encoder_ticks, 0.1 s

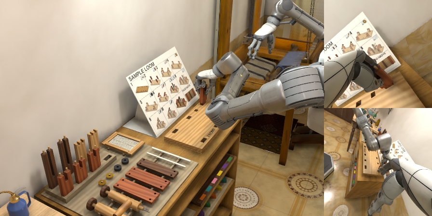R joints 48 51 -19 96 95 -93 -39, 648 -271 1002, 0 0 -100, 13 99 0, 104, tips 9 -10 133, 26 112 135, 6 113 135, -10 43 72. L joints 52 9 -52 76 3 -91 80, 745 12 848, 11 4 -99, -92 -38 -12, 11, tips 16 -37 133, 26 -65 135, 7 -65 135, -11 -47 60. Torso joints 708. Base. Camera -424 1069 1678, 71 -49 -51, -58 -82 -2
2595,2624,1828,3143,3123,993,1607,104,9,-10,133,26,112,135,6,113,135,-10,43,72,2635,2154,1459,2912,2082,1014,2964,11,16,-37,133,26,-65,135,7,-65,135,-11,-47,60,708,0,0,2048

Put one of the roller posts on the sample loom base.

2595,2624,1828,3143,3123,993,1607,104,9,-10,133,26,112,135,7,113,135,-10,43,71,2628,2151,1455,2901,2076,1027,2969,0,16,-51,128,24,-58,132,7,-58,132,-11,-47,60,708,0,0,2048
